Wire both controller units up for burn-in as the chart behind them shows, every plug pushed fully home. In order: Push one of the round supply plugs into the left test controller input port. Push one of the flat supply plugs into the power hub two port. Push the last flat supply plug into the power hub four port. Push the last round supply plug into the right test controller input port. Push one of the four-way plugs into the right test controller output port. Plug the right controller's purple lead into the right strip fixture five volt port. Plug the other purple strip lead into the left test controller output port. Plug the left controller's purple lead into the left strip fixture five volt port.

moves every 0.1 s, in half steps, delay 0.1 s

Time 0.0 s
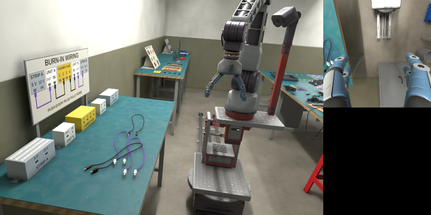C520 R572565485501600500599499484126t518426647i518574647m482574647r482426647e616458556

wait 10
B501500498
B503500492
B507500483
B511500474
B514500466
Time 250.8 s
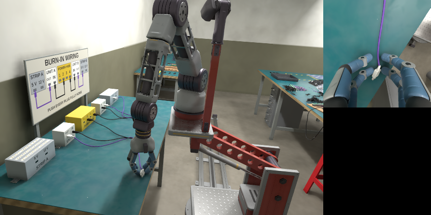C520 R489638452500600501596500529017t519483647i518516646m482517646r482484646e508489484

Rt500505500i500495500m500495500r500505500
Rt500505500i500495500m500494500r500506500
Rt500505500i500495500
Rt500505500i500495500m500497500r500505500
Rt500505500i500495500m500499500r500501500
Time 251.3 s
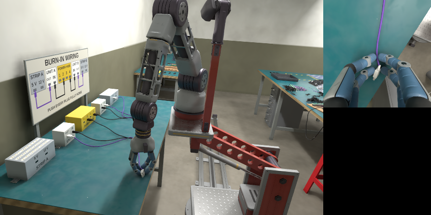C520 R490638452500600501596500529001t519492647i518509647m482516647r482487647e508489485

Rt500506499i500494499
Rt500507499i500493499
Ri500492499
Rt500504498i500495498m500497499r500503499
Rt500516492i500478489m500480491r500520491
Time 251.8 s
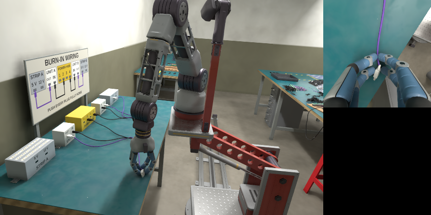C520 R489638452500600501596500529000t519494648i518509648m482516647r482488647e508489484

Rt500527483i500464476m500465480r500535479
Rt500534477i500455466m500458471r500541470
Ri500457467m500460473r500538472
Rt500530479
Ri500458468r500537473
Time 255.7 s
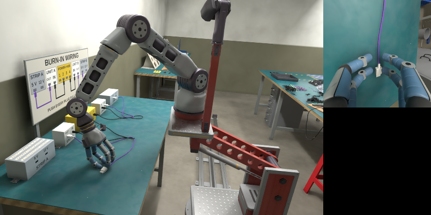C520 R452636457542590491585457468020t518482647i518518647m482518647r482482647e473506498

R496500502511500531500t500501500
R500502500513500535500
R506504499515500536500
R506508497511500533500r500501499
R506514499505500529500r500502499
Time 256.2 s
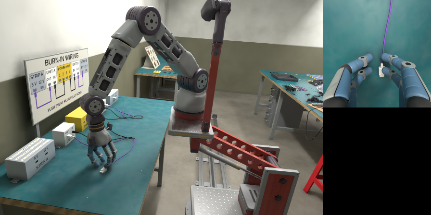C520 R451636457516599500592484465019t518482647i518518647m482519646r482480648e483498495

R504518498502500520500m500498502r500502499
R502520500501500512500
R498522500m500499504r500501500
hold
Rm500502505
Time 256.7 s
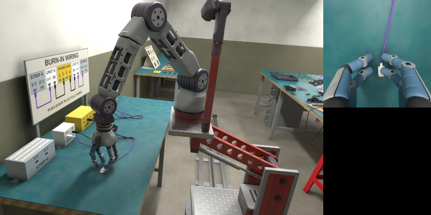C520 R452637456501600500594499466019t518483647i518518647m482515643r482482647e488495493

Rm500504506
Rm500506506
Rm500508507
Rm500509507
Rm500511507
Rm500513507
Rm500514507
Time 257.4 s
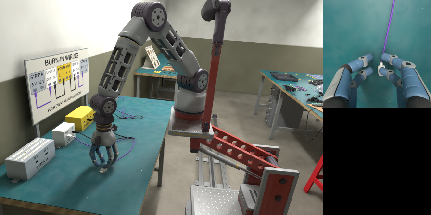C520 R451637456500600499594500466019t518483647i518518647m482511644r482482647e488495493

Rm500516508
Rm500517508
Rm500518508
Rm500520507
Rm500521507
R499518506505500486500m500522507
R498508504504500464500m500523507
R500502502503498452500m500524507
R502502498500496456500
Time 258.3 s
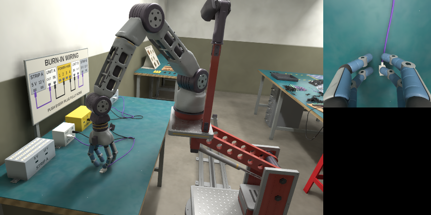C520 R451636456511599499593489465019t518483647i518518647m482517647r482482647e485497494

R505500492499498470500m500501499
R507498491499500488500m500487496
R509502493503500510500m500484495
R510510497505502535500
R508512497502502544500m500494498
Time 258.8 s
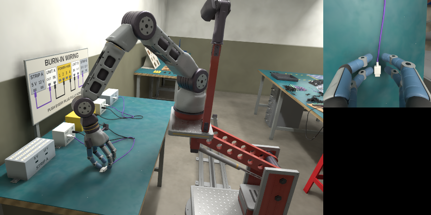C520 R453636455529596500590472467019t518482647i518518647m482523649r482482647e480502494

R506514499500500540500
R504512498499500526500
R504508498
Rr500498501
R500508500
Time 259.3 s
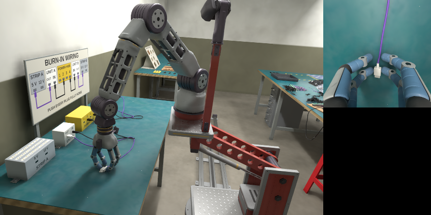C520 R453638455501600501594499466019t519482647i518518647m482517646r482483646e488496491

hold
Rt500504500i500496500m500497500r500502501
Rt500506500i500495500m500495500r500504500
Ri500495500
Rt500506500i500495500m500499500r500501500
Rt500506500i500495500r500501500
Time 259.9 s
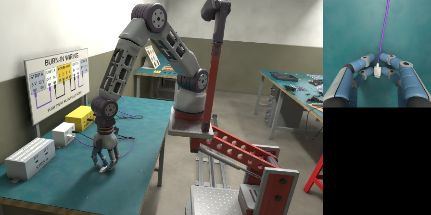C520 R453638455501600500594499466009t519488647i518513647m482516647r482484647e489496491

R500508500502500500500t500506500i500495500r500501500
Rt500506500i500494500r500499500
Rt500506500i500494500r500499500
Rt500506500i500494500m500501500
Ri500493499
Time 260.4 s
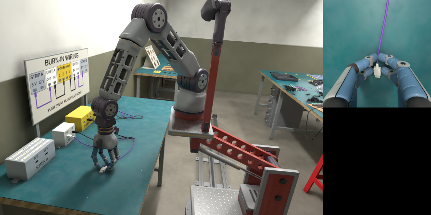C520 R454638455501600501594499466000t519496648i518509648m482516647r482483647e489496491

Ri500492499
Ri500492499
Rt500508496i500488495m500492497r500508497
Rt500520488i500472484m500475489r500525489
Rt500530479i500459470m500462477r500538477
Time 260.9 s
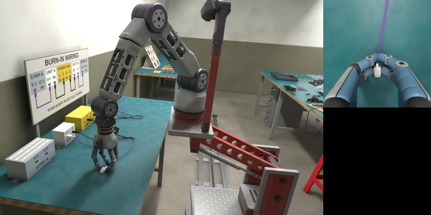C520 R454638454501600501594499466000t519497648i518508648m482515646r482485646e489496491

Rt500532477i500456466m500460474r500540474
hold
Rt500530478
Rr500538475
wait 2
R496484502
R490458501500504500500
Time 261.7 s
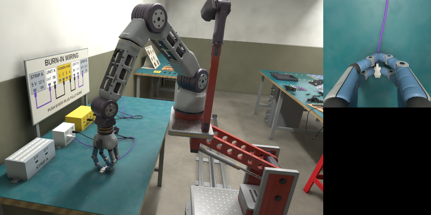C520 R454638455501600501594499466000t519499647i518508648m482514645r482487645e489496491

R470434495498514500500
R447426485498528502500
R434438479498548502500
R432460479500562502500
R442482480500570502500
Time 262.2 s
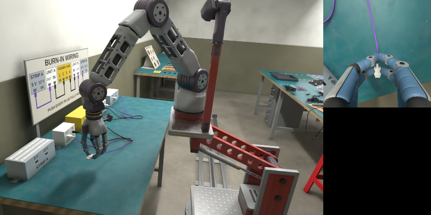C520 R442622451501600500581499441000t519499647i518508648m482514645r482487645e490491497

R454494479498572502500
R458500480498572504500
R458502480498572504500
R454502477498572504500
R446510477500570502500
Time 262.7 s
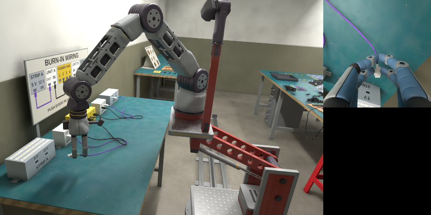C520 R429621446498600499527499404000t519499647i518508648m482514645r482487645e485496495

R430524475500560502500
R414540477500546502500
R415536488500528502500
R426524499500514502500
R443512504
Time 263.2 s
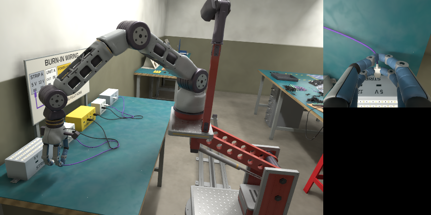C520 R409628441497600500485500401000t519499647i518508648m482514645r482487645e474512491

R459508506
R480502502
hold
hold
hold
hold
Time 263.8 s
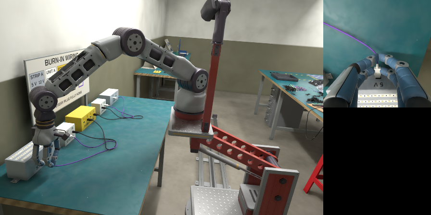C520 R402629442497600500484500401000t519499647i518508648m482514645r482487645e469518491

hold
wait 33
R496500498502500502500
R492502497505498507500
R492502499
R492500501
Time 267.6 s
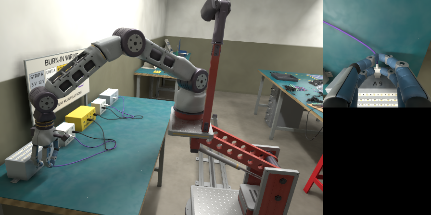C520 R401629442494600502484501401000t519499647i518508648m482514645r482487645e469519491

R490500501
R490500501
hold
hold
hold
R492500501
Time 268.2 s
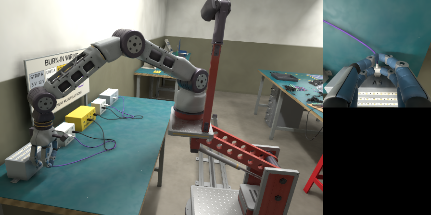C520 R400630442494600503484502401000t519499647i518508648m482514645r482487645e469520491

R488500501
R484498502
R482498502
R481500504
R484502502
